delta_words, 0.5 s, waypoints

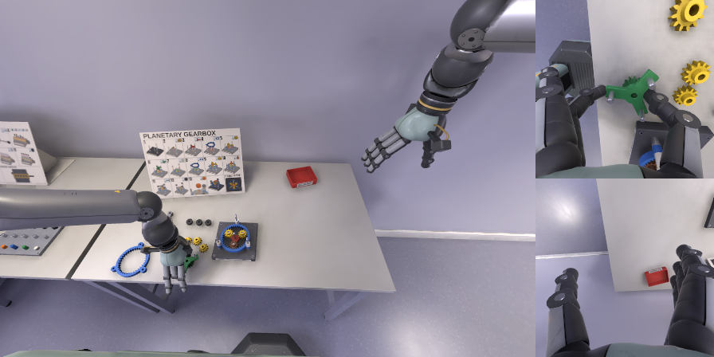R 337 349 385, 0 100 0, -100 0 2, 126, tips 0 -75 145, 23 74 147, 0 74 147, -23 74 147. L -289 711 258, 0 100 -3, 3 3 100, 48, tips 0 34 145, 23 -88 141, 0 -32 147, -23 -78 145. Base. Camera 746, 0 73 68, 100 0 0

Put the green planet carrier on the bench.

R right 0 tipaway 0i500500500 L down 1 away 1 open 5t500503500i500501501m500497500 B500500500
